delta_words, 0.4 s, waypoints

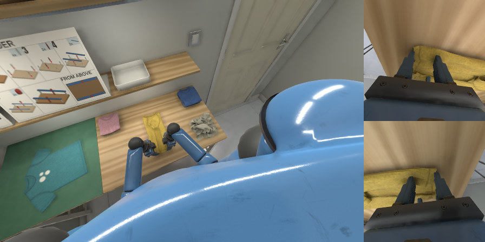R -104 834 271, -25 96 -12, 42 0 -91, 44. L -186 833 235, 26 96 11, -41 0 91, 44. Base. Camera 856, 0 87 49, 100 0 0

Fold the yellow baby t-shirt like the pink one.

R down 2 near 1 close 8 L down 1 near 1 close 8 B500500500
